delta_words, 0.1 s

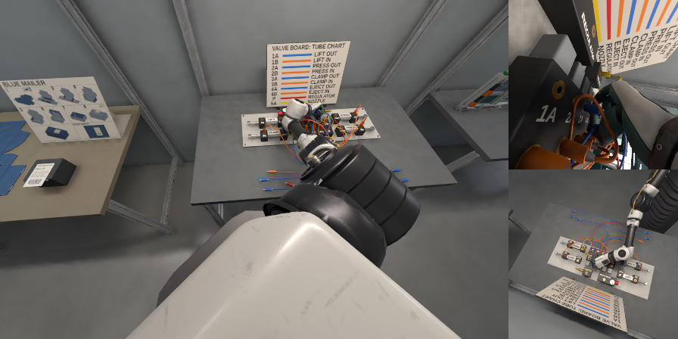R 342 644 657, 74 64 -20, 27 0 96, 1, tips 15 35 105, 18 58 108, 7 44 67, -10 42 59, -21 40 54. Base. Head -45 60. Camera 695, 0 87 50, 100 0 0

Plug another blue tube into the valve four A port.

R left 4 up 7 away 1 cw 1 open 9t503493503i499507500m500500507r500498507l501499505 B500500500
